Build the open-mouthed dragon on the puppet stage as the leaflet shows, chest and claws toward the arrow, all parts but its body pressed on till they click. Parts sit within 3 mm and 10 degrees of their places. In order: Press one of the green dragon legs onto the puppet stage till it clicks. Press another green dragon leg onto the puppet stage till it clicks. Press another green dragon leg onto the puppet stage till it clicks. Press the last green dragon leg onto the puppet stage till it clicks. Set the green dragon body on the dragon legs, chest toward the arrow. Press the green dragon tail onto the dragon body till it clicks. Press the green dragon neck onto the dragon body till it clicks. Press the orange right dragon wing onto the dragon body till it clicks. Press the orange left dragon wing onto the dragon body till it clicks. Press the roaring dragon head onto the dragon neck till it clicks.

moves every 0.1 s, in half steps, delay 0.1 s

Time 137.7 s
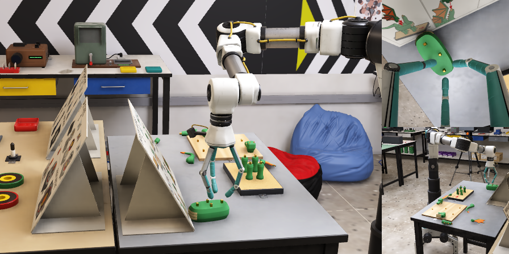C517 R527660616501600500568500573039t500474699i522513700m477513699e539562704

R503486500t500493501i507504500m494504501
R504472501t500487500i511506500m489506500
R506460502t500484500i514508500m486508500
R506454502499498502500t500483500i515509500m485509500
R504462501t500486500i514508500m487508500
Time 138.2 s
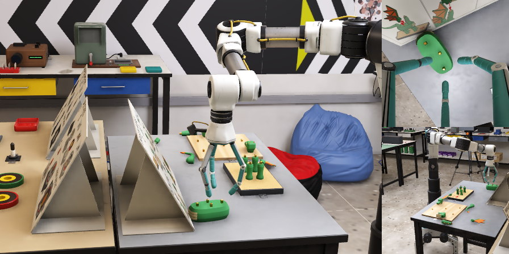C517 R527656616501600500568500573070t500458700i535520700m464521700e539561705

hold
hold
hold
hold
hold
R502498497500514500500
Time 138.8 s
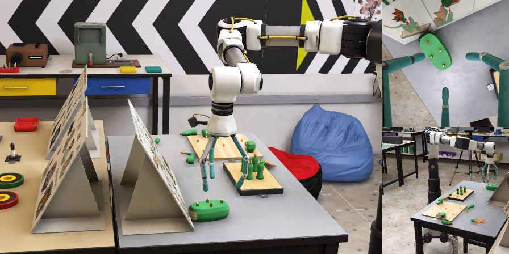C517 R527652617500600500568500574094t500447700i547527700m454527700e539560706

R501498496500530500500
R498498493500554500500
R497498490500570500500
R496498489500584500500e497500488
R496498489500590500500
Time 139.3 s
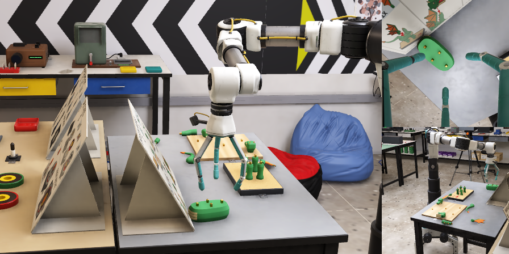C517 R526652615500600500589500545094t500447700i547527700m454527700e539561704

R494498488500594500500
R494496488500594500500
R494496488500594500500
R494498488502594501500
R496498489502594501500e499502492
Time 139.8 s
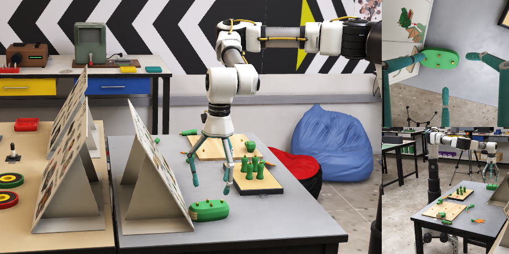C517 R524652613500600500598500482094t500447700i547527700m454527700e539561702

R496498489500594500500e499500492
R494496488500594500500
R494498488500594500500
R496498489500592500500
R496498489500588500500
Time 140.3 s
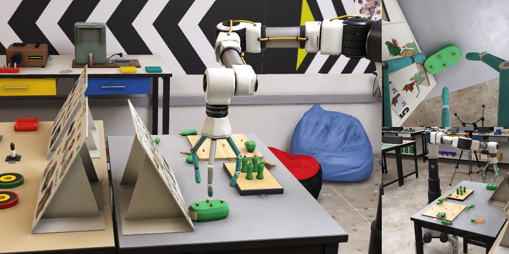C517 R523652611500600500572500430094t500447700i547527700m454527700e538561700

R497498490500574500500
R498498493500558500500
R501496496499536502500
Re500498503
hold
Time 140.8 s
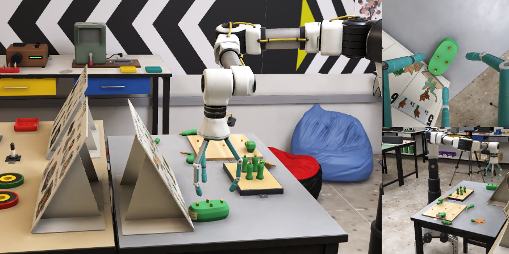C517 R522652609500600500536500407094t500447700i547527700m454527700e538563698

R503498500
hold
hold
R503514500
R503534500
R503558500
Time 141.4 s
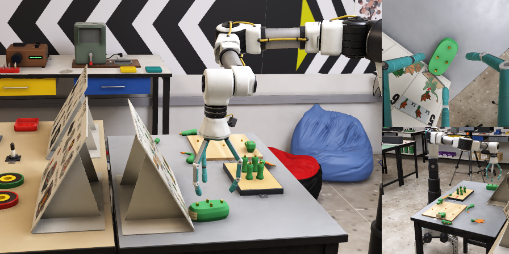C517 R522653609500600500534500406094t500447700i547527700m454527700e538563698

R500572500
R500574500
R502564501e500524487
R503550500
R503538500
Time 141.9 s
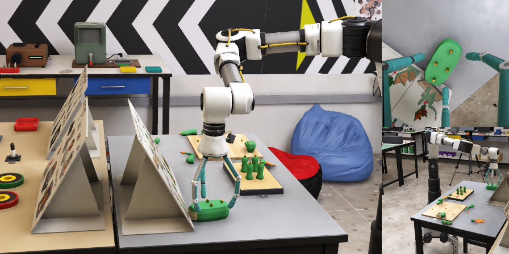C517 R522666609500600500534500406094t500447700i547527700m454527700e538568696

R503522500
hold
R503502500
Rt500503500i498499500m502498500
Rt500508500i493496500m507496500
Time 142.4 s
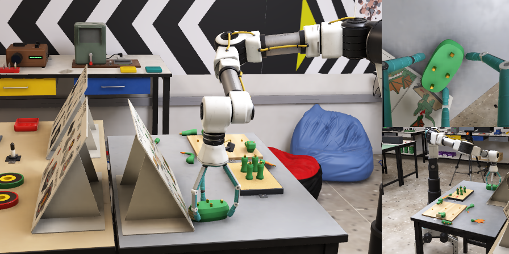C517 R522671609500600500534500406094t500447700i547527700m454527700e538570695

Rt500512500i490494500m510494500
Rt500512500i490494500m510494500
Rt500512500i490494500m510494500
Rt500501500i499499500m501499500
Rt500508498i490493498m510493498
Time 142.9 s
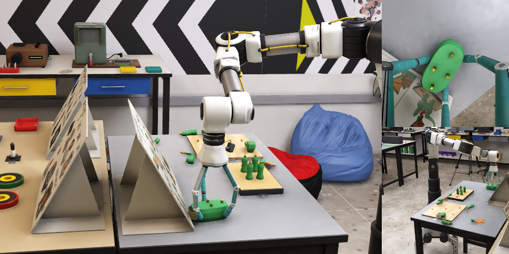C517 R521671609500600500534500406071t500459700i537522700m464522700e538570695

Rt500517496i480487495m520487495
Rt500523495i473483493m527483493
Rt500523495i477483494m523483494
Ri486484496m517481495
Ri491484496m514479494
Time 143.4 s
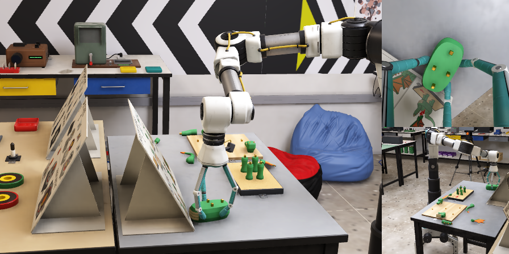C517 R522671609500600500534500406060t500459699i525520698m472522699e538570695

Ri492483496
Rt500523495m513478494
hold
Ri493484497m511478495
R503496500
R503486500i495484497m510478495
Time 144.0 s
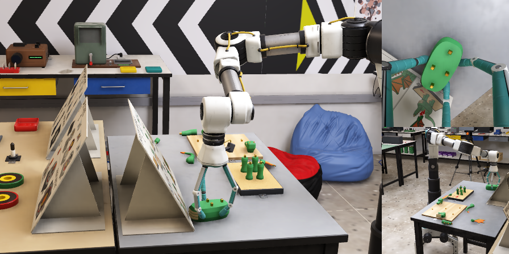C517 R522671609500600500534500406060t500456699i526518698m471519698e538570695

R503474500
R503460500
R503450500i497484498m509478496
R503446500
R503446500
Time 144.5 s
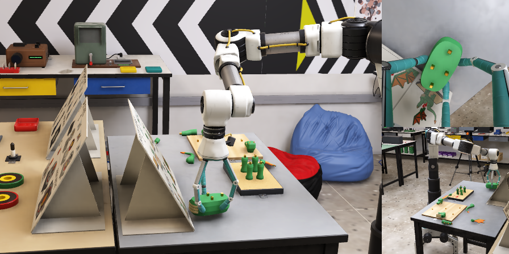C517 R521665609499600499534500406060t500455699i527516698m471518699e538567697

R504460501i498484497m508479495
hold
hold
hold
hold
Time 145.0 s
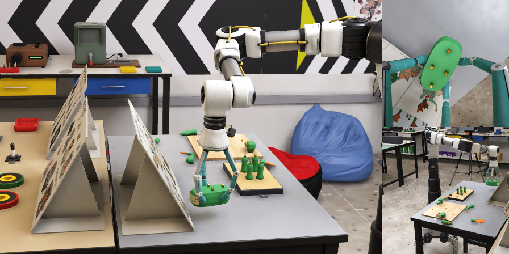C517 R522660609500600500534500406061t500455699i527516698m471518698e538566698

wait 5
R503480500
R503462500
R503432500
R504412501e500464510
R504398501e500456513
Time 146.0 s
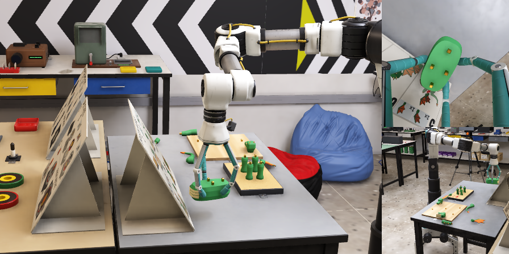C517 R521652610499600500534500406061t500455699i527516698m471518698e538563699

R503394500e499454504
R503410500
R503430500503500500500
R503456500
hold
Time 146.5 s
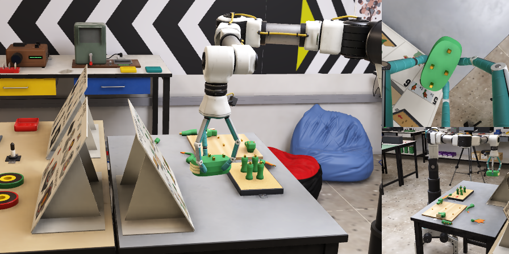C517 R522636610500600500534500406061t500455699i527516698m472518698e538555700

hold
hold
hold
B500500499
Ri498484498m508480496 B496501492
B490503479
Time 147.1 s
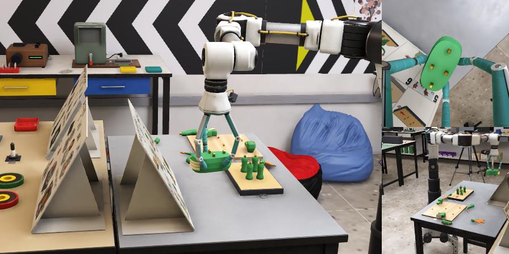C517 R521635610500600501534501406061t500455699i527516698m472518698e538555699

B482505464
B476506451
B470508440
B466510432
B464511428
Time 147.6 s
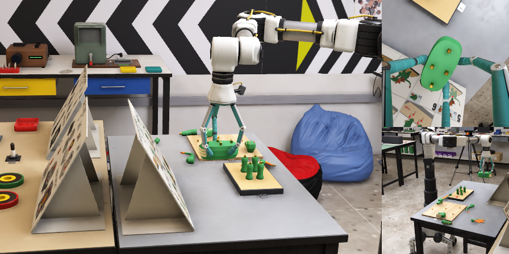C517 R529635640500600501518501402061t500455699i528515698m472518698e557555722

B464511427
B465510429
B468509435
B473508444
B479506456
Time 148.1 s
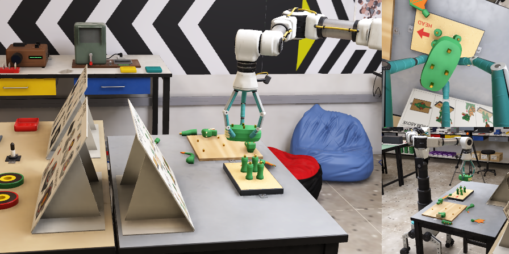C517 R550635681500600500492500400061t500455699i528515698m472518698e598555754

B486504471
B493502486
hold
hold
hold
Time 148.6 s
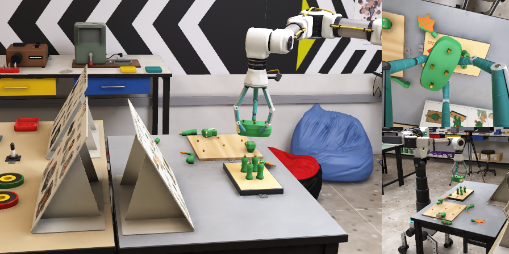C517 R557635691500600500485500401061t500455699i528515698m472518698e615555762

hold
hold
hold
R501500496500510500500
R500504493500524500500
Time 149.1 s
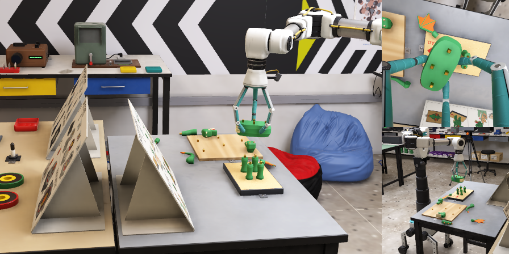C517 R557635692500600501484501401061t500455699i528515698m472518698e615555762

R500512487500544500500
R499518484500560500500
R499522482500572500500
R497524480500578500500
R497526480499582502500e491512488
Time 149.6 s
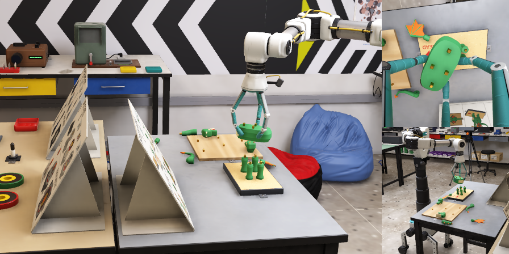C517 R556639689500600500452501412061t500455699i528515698m472518698e613557761

R497526478499582502500e491510488
R499526479499582502500e491508488
R497526480500582500500
R496524482500580500500
R496524482500576500500
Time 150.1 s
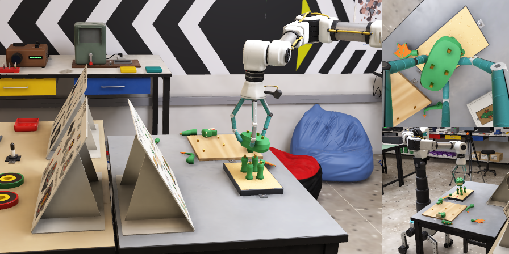C517 R555644685500600500412500452061t500455699i528515698m472518698e611559758

R498518483500562500500
R500512487500548500500
R502506491
R504502495499514502500
hold
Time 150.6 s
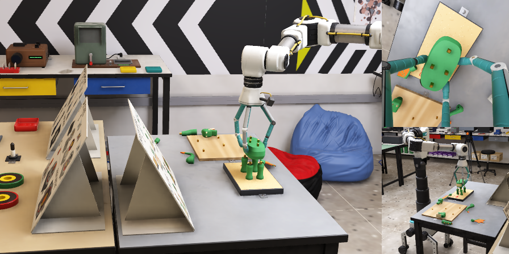C517 R554648683500600500401500487061t500455699i528515698m472518698e609562755

hold
hold
Rt499527495i499485498
R501500498500502500500
R501506498
R500512500500504500500
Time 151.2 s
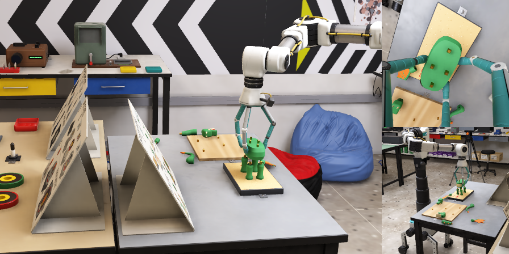C517 R554649683500600499401500488061t500455699i528515698m472518698e610562756

R501514498
R501514498
R504514498
R503512500
hold
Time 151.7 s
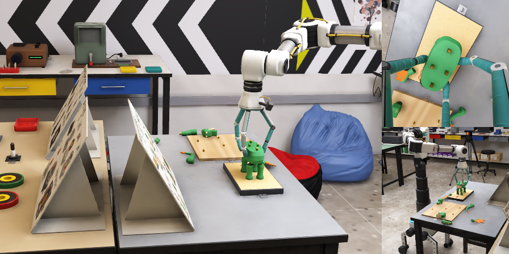C517 R554652683500600499401500490061t500455699i528515698m472518698e610564755

hold
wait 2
R504502498
R504508498t499521497i497492499m506485498
Rt500507499i500496499m502495499
Rt500499500i501500500m499500500
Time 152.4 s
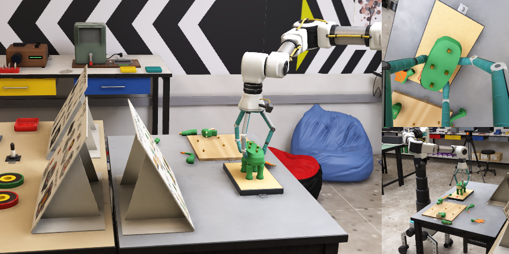C517 R554654683500600499401500490061t500455699i528516699m472518699e610564755

R501500498t500499500i502500500m499500500
Rt500499500i502500500m498500500
Rt500499500i503501500m497501500
Rt500495500i508504500m492503500
Rt500493501i513507501m487505501
Rt500495501i510506501m490504501
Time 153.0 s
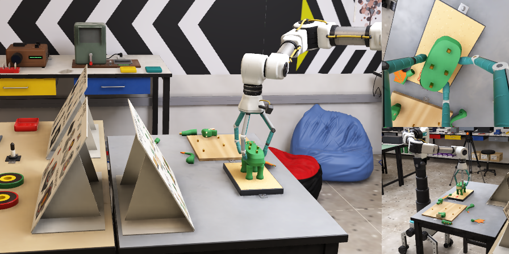C517 R554654683500600499401500490074t500449699i534519698m466521699e609565755

Rt500501500
Rt500504500
Rt500504500i501501500
Rt500503500
Rt500502500
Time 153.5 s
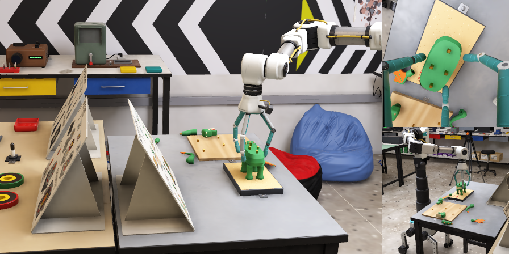C517 R554654683500600499401500490085t500450700i542524699m458524699e609565755

R502494497
R502486497
R502474497
R503462500
R503454500e500474503
R503452500e502474504
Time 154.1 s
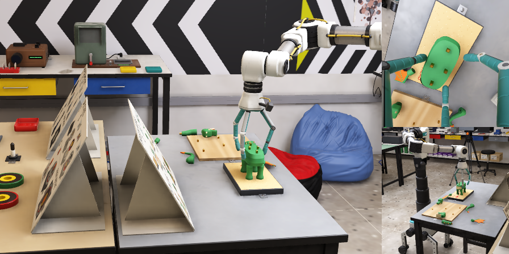C517 R554650683500600499401500490085t500451700i542524699m458524699e610562756

R503454500
R503466500
hold
hold
R502496497
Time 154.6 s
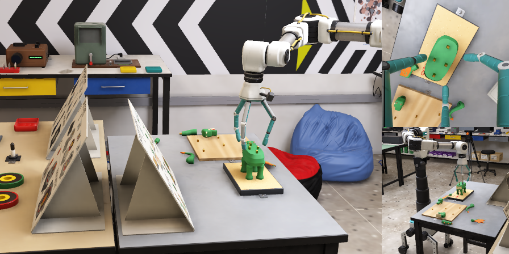C517 R554644683500600499401500490085t500451700i542524699m458524699e610559756

hold
hold
B501498503
B506493514
B512487528
B519480543
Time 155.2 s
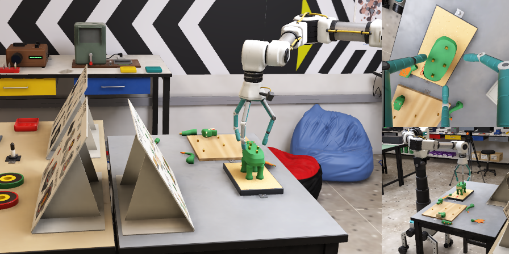C517 R552643680499600499401499487085t500451700i542524699m458524699e603559754

B525475555
B529471565
B532469571
B533468574
B533469573
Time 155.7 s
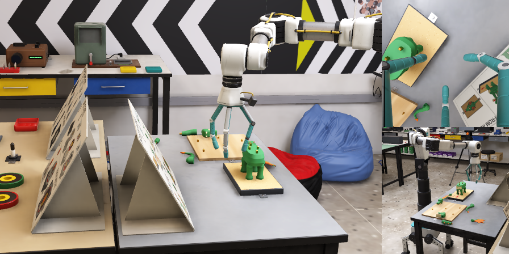C517 R534644660500600499405500468085t500451700i542524699m458524699e572559744

B531471568
B528474560
B522478550
B516483537
B509490522
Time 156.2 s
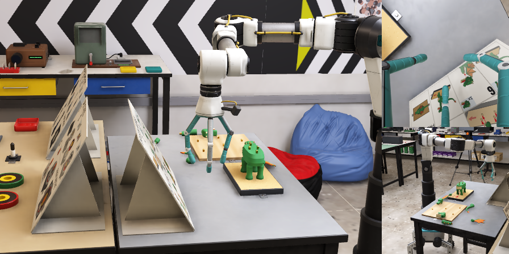C517 R518644629501600499416500445085t500451700i542524699m458524699e533559717

hold
hold
hold
hold
hold
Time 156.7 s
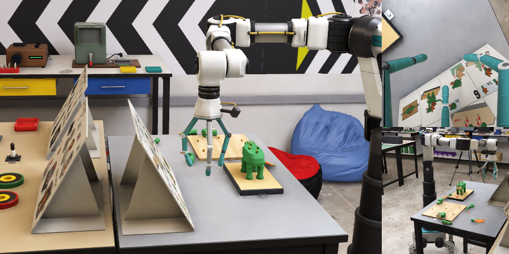C517 R518643625500600499418500443085t500451700i542524699m458524699e531559715

hold
hold
hold
hold
R500500520498486499500t500502500i498499500m501499500
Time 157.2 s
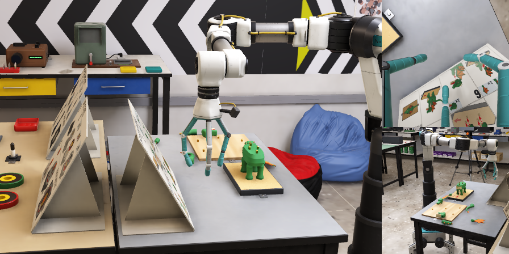C517 R518644625500600499418500443085t500451700i542524699m458524699e531559716

R495504546498472496500t500507500i494496500m506496500
R490510583495450494500t500512500i490494500m510494500
R485514612494432491500t500512500i490494500m510494500
R482518632490418490500t500512500i490494500m510494500
R482520642488410489500t500512500i490494500m510494500
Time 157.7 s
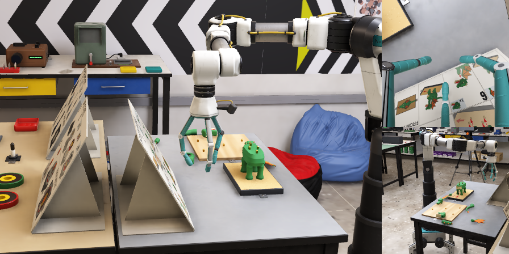C517 R516646638504600497437501423060t500464700i532518699m468518700e534561732

R481520647487408490500t500512500i490494500m511494500
R480520648486408492500t500505500i491495500m509495500e548500615
R480520645483408492500t500505500i496498500m504498500e552496607
R480520645480408493500t500502500e553494598
R480520645480408493500t500508498i493496498m508496498
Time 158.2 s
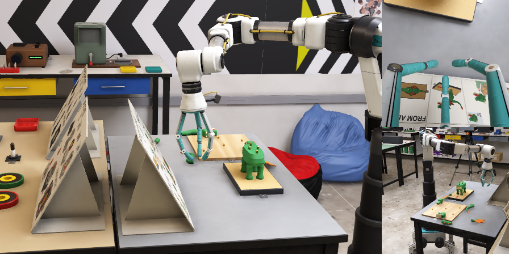C517 R512650665513599493488495401032t500477700i519511699m481511700e542561751

R480522648478408493500t500501500i498499500m501499500
R480520645476408495500
R480520648475408496500
R480520648472410497500
R480520648471410498500
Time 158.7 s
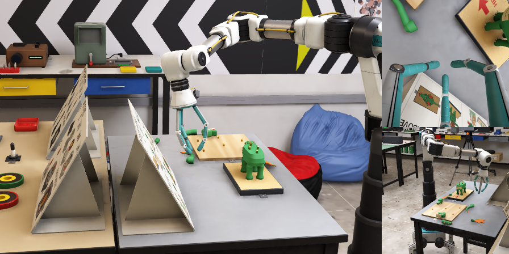C517 R508654694523597489548479415027t500480700i517510699m483510699e552560767

R479520643468412499500
R481518637468416499500
R486516615473430499500
R491512588479446501500
R496506552487466500500
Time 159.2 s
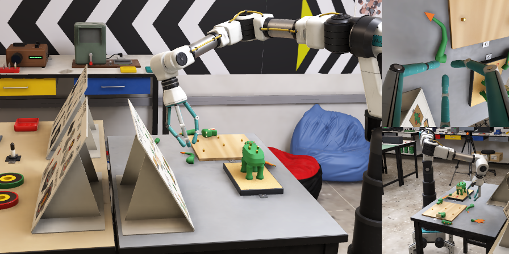C517 R504659724533593485586463465027t500480700i517510699m482510699e559560774

hold
R502498507
hold
hold
hold
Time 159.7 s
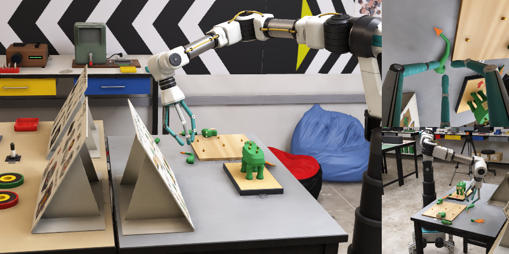C517 R504660728535592485590462476027t500480700i517510699m482510699e559560774

R510516497
R516534495
R523552493
R526556492
R524552491
R520540493
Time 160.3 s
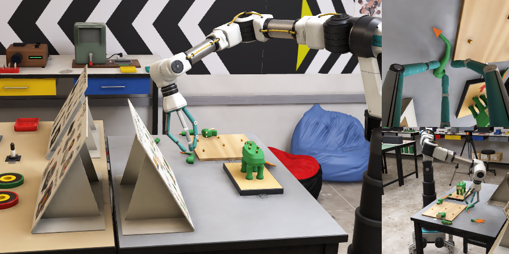C517 R507668727535592485589462476027t500480700i517510699m482510699e558561773

R515524497
R510510497
hold
Rt500503500i498499500m502499500
R503500500t500505500i496498500m504498500
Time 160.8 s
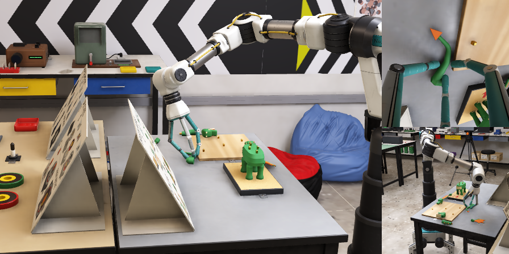C517 R509672727535592485589462476026t500480700i517510699m483510699e558562773

Rt500505500m504498500
Rt500500499i501500500m504497500
Rt500503499i498498499m502498499
Rt500507498i492495497m507495497
hold
Ri493495498
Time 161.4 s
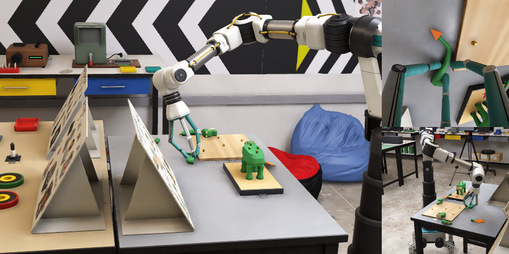C517 R508673727535592485590462476020t500483699i514510699m487509699e558562773

R503500500
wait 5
R504498498
R504488498
R504476498
R503462500
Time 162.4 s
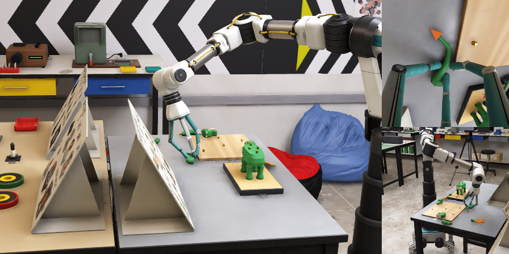C517 R508673727535592485589462476018t500483699i512509699m488509699e558562773

R503450500
R504446501
R504448498
R503462500
hold
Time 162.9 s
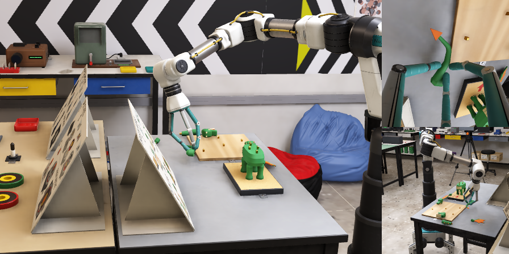C517 R508664727535593485590463476017t500483700i511509698m489509698e560560776

R503488500
hold
hold
hold
R503482500
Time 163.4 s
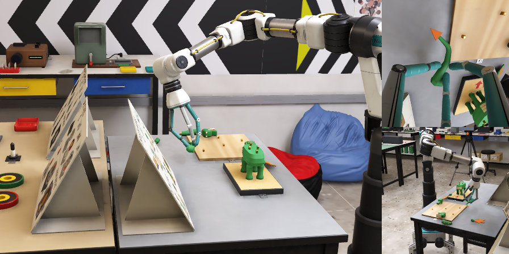C517 R508662727535592485589462476017t500483700i511509698m489509698e560560776

R503464500
R504440498
R506424499
R504426501
R504438501
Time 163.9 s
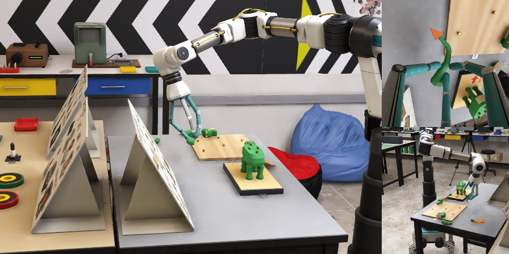C517 R508651727535593485590463476017t500483700i511509698m489509698e563558778

R503460500
R503478500500500500500
hold
hold
hold
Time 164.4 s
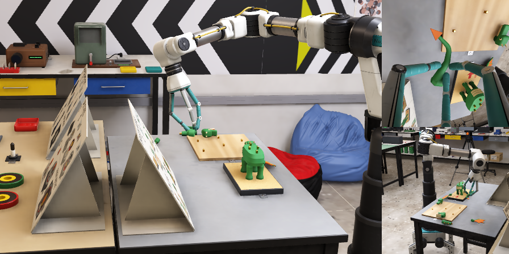C517 R508647727535593485590463476017t500483700i511509698m489509698e564557779

hold
B498504496
B494513490
B489523482
R512490494 B485532475
B481540469
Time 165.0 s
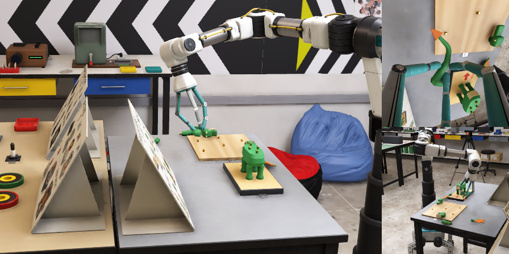C517 R519647731534592483588462472017t500483700i511509698m489509698e578557780

B478547463
B476553458
B474557454
B472560451
B471562449
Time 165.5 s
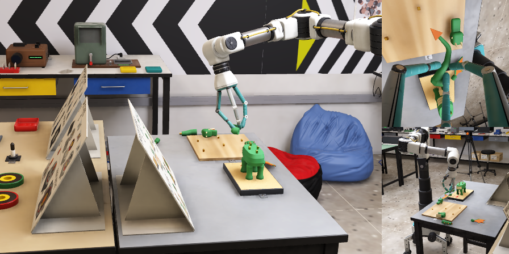C517 R554647736531593479584463460017t500483700i511509698m489509698e613557778

B471564449
B472563450
B473561452
B474556454
B476551458
